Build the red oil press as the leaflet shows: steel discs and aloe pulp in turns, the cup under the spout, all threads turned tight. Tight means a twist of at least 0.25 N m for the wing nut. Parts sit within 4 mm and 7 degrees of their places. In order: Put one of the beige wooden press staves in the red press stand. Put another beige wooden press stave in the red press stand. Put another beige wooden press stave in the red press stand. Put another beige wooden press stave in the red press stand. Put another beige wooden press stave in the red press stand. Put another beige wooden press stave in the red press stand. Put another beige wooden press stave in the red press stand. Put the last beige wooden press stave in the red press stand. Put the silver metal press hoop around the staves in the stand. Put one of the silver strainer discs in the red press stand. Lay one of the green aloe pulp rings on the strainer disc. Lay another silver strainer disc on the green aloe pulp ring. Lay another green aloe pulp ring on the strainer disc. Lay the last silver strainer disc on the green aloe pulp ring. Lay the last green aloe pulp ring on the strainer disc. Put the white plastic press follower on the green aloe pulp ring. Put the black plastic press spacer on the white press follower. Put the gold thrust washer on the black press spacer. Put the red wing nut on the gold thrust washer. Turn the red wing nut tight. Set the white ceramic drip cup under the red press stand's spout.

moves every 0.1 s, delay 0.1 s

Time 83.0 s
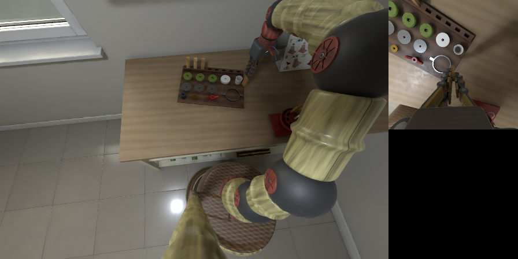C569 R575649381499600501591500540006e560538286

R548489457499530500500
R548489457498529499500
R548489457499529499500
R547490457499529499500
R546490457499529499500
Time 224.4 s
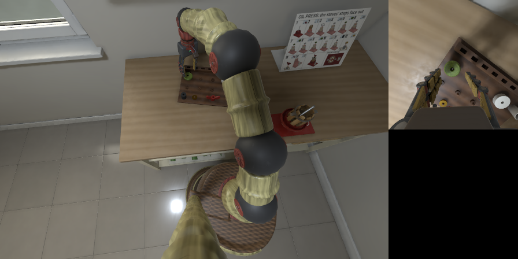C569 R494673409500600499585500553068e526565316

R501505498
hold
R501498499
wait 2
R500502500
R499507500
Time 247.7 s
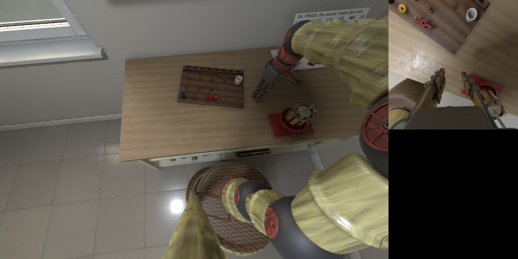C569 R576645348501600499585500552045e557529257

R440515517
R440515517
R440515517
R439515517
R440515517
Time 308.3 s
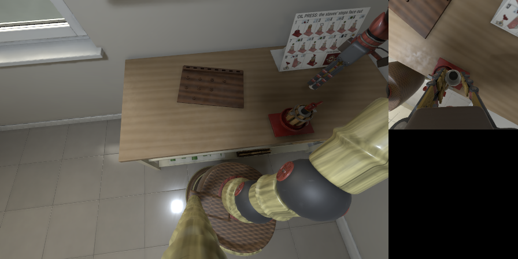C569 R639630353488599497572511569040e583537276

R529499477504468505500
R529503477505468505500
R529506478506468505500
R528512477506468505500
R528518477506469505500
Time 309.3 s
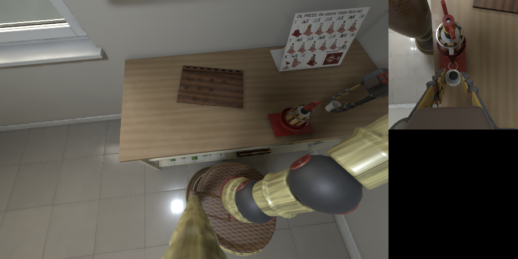C569 R663650335475597496489501599040e602546277

R499533498
R499524499500500499500
R499515499
R498506499
hold
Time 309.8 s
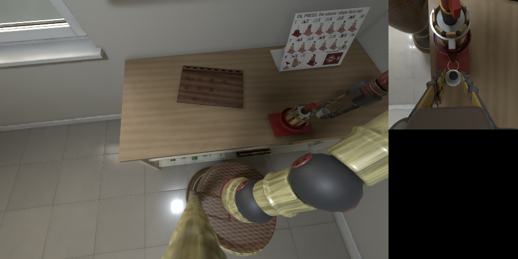C569 R663664335475597497488500599040e606551279

hold
hold
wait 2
R498498500
R497498500
hold
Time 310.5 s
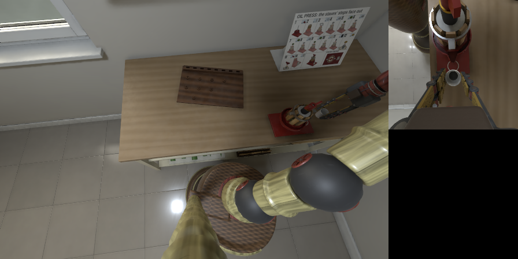C569 R663664335475597497488500599040e605551280

hold
hold
R499502499
R499508499
R498517498
R498524499
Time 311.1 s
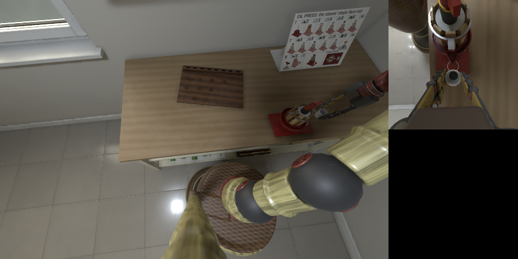C569 R663666335475597497488500599040e606552280

R498528499
R497527498
R492520498
R488510498
R484503497
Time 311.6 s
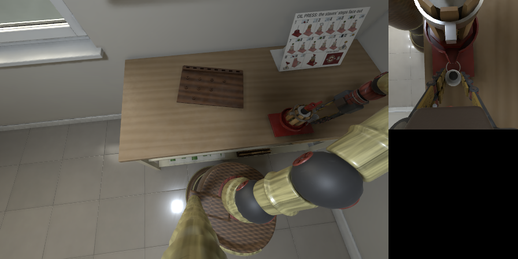C569 R661680334475597497488500599040e608556282

R484500497
R489501498
R494502499
hold
hold
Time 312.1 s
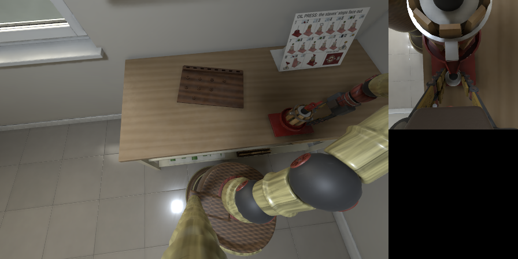C569 R656681334476597497488500599040e606554282

R499498499
hold
R499499499500500500516
hold
hold
hold
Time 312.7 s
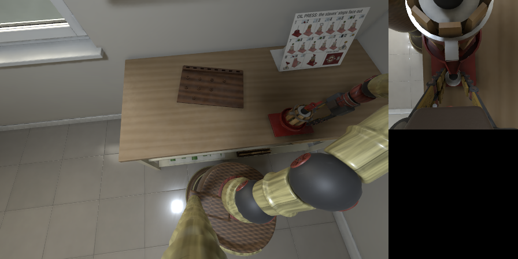C569 R656682334475597497488500599041e606555282

hold
hold
hold
hold
R500493500
R501487500
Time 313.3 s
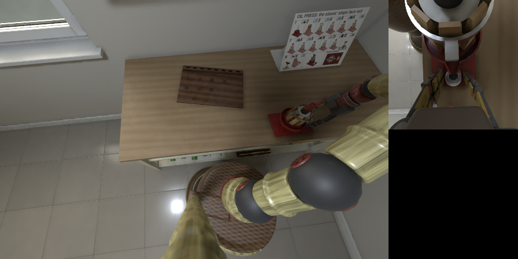C569 R656681334475597497488500599056e606554282

R505477500
R508470500
R516462502
R523460503
R531458504
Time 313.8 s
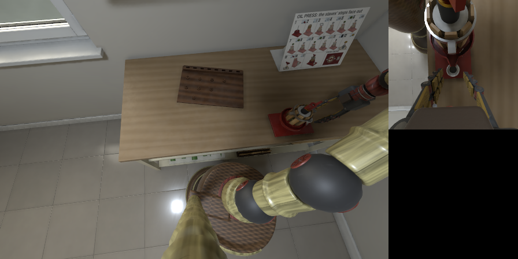C569 R663666335476597497488500599056e606551280

R535459503
R533463503
R527469502
R517478501
R510485501
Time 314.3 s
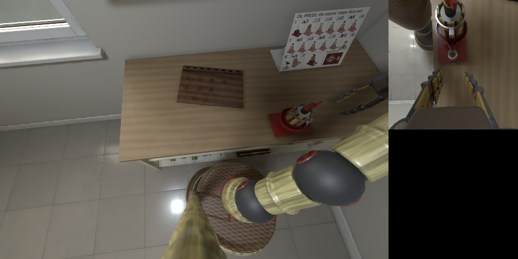C569 R678649336475597497488500599056e612554281

R503493500
hold
hold
hold
hold
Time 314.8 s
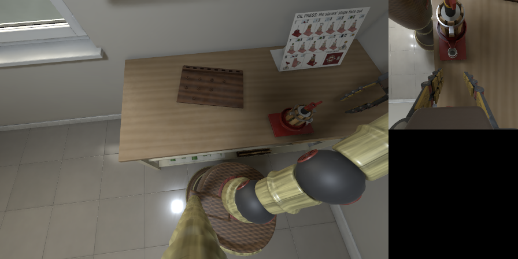C569 R679648337475597497488500599056e613555281

hold
hold
hold
hold
hold
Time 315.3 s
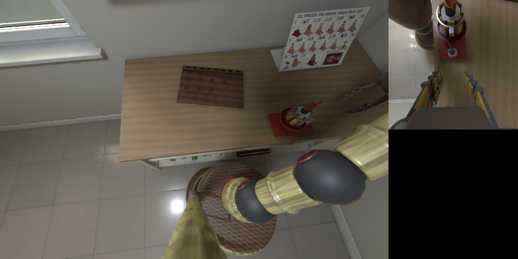C569 R679648337475597497488500599056e613555281

done
